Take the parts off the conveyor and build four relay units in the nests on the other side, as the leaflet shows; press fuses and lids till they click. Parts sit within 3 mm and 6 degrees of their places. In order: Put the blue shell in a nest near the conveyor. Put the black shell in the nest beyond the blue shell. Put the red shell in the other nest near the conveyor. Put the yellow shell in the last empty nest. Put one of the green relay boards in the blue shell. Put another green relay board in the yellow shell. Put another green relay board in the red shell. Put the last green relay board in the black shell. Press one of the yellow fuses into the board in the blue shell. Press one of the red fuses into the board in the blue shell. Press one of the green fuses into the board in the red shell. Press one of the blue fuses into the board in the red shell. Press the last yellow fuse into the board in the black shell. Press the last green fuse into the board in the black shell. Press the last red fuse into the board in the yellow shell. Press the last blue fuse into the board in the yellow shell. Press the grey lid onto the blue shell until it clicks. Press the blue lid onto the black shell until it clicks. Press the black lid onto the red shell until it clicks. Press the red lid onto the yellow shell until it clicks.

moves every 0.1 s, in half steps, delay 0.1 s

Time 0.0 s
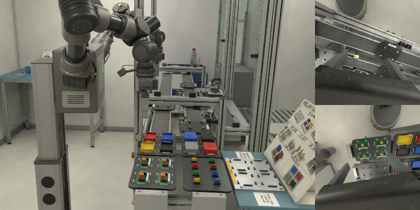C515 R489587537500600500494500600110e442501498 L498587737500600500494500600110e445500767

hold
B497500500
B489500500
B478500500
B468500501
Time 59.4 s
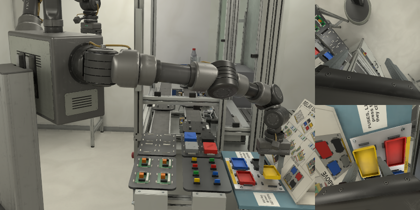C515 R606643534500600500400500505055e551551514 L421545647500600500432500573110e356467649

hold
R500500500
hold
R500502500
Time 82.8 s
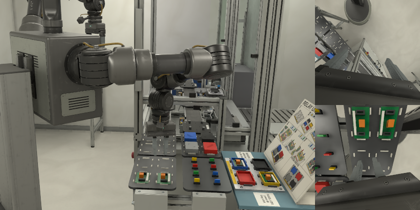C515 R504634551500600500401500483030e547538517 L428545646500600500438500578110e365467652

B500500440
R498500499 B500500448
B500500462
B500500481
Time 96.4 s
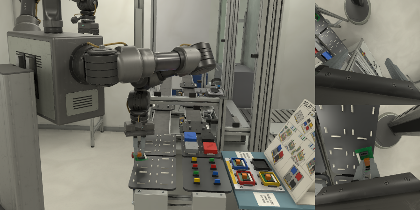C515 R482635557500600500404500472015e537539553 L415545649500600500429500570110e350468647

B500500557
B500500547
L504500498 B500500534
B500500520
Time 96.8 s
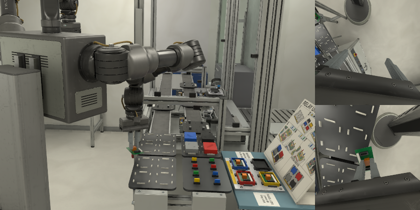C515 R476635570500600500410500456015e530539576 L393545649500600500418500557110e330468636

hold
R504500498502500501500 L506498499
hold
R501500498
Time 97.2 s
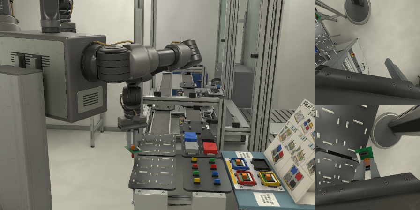C515 R475635573500600500412500453015e529539581 L390545649500600500416500554110e327468634

hold
hold
hold
hold
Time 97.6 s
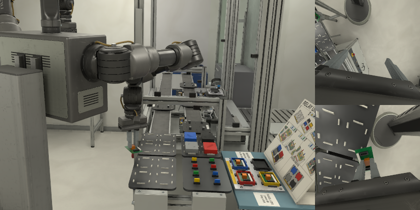C515 R475635573500600500412500453015e529539580 L390545649500600500416500554110e327467634

L501500498
hold
hold
R508500499
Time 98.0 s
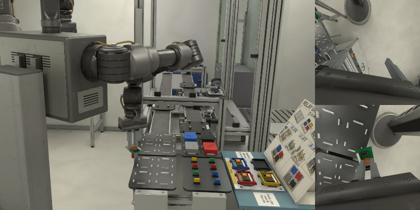C515 R475635572500600500412500453015e529539580 L390545648500600500416500554110e327467634

R523500498500502500500
R549500497501506498500
R575500494501510498500
R596498494501512498500
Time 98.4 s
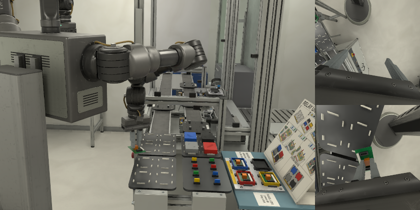C515 R480635572500600500411500454015e535539575 L390545649500600500416500554110e327468634

R609498491503512497500
R614500491501514496500
R613500492501514496500e553486386
R613498492503514497500e542486387
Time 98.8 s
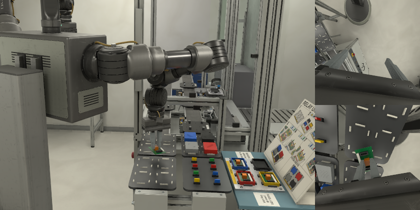C515 R503635571502600501407502463015e551537551 L390545648500600500416500554110e327468634

R612498494503514497500e533490395
R613500492503514497500e523492407
R613500492503512497500e515494419
R614500494504514495500
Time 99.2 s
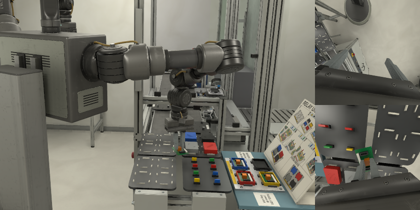C515 R526635570504600502404504473015e559535529 L390545648500600500416500554110e327467634

R613498495502514494500
R614498494501514496500
R614498494503514497500
R613498495503514497500
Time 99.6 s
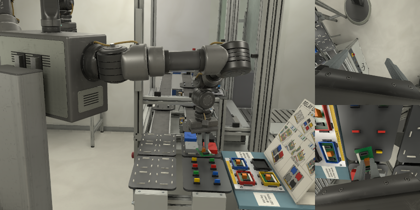C515 R551635568506600503402507482015e560535515 L390545648500600500416500554110e327467634

R613500492503512497500e501512480
R613500492503512497500
R612500494504514495500
R610498495504514495500
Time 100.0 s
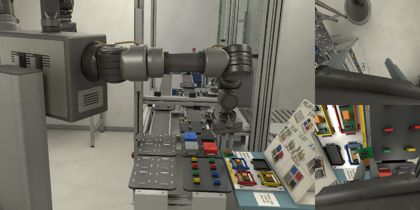C515 R579634567508600505401508493015e561537511 L390545648500600500416500554110e327467634

R606498494503514497500
R596502497503512497500
R579508498501510496500
R557520500501508496500
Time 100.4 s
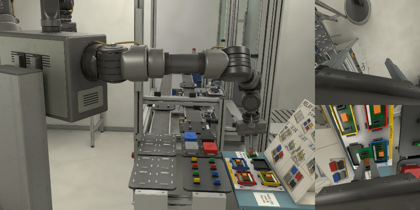C515 R598635565510599506400509502015e561539515 L390545648500600500416500554110e327467634

R534532500
R516530500
R502520501
R497510500
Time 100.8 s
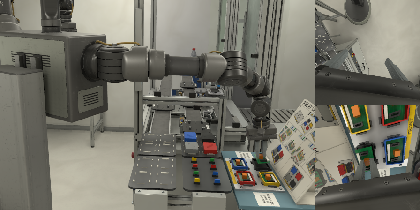C515 R607640565511599506401511506015e560544521 L390545649500600500416500554110e327467634

hold
R499500502
hold
hold
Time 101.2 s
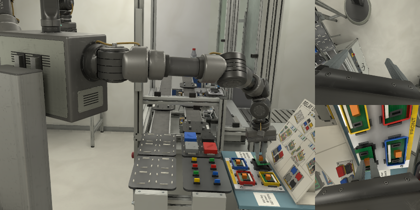C515 R607641565512599506401511506015e560544522 L390545648500600500416500554110e327467634

hold
R500506500
R500510500
R500512500
R500510500
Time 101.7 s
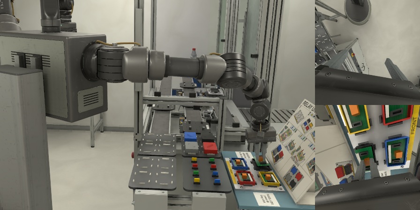C515 R607643565512599506401511506015e560545522 L390545648500600500416500554110e327467634

R496508499
R494506498502500501500
R495506496499500504500
R500508497495500509500
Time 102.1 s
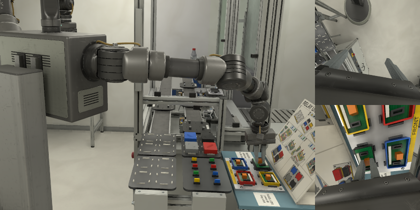C515 R606645565511599506401511506015e560546522 L390545649500600500416500554110e327467634

R503518500490500515500
R505520504489500517500
R503510505494500511500
hold
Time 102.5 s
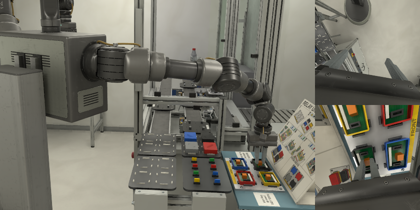C515 R607647565501600501400501505015e557551535 L390545648500600500416500554110e327467634

R500506497499500502500
hold
hold
R500506497499500502510
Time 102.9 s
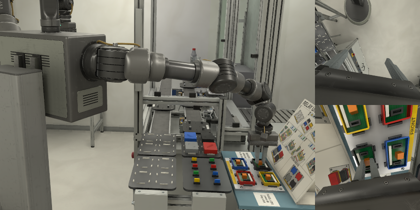C515 R607647566500600501400500505015e556553538 L390545648500600500416500554110e327467634

R500506497499500502506
hold
hold
R498498499
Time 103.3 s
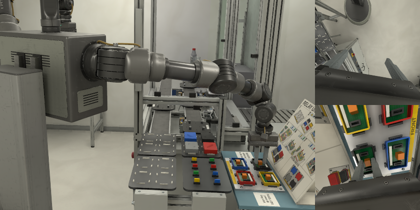C515 R607648566500600500400500505021e555553538 L390545649500600500416500554110e327467634

R498488499
R497474500
R494452501
R483438499500500500503
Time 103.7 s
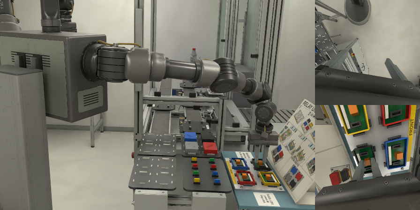C515 R607645565500600500400500505021e556551537 L390545648500600500416500554110e327467634

R449448499
R416466498
R398482498500500500500
R390492497
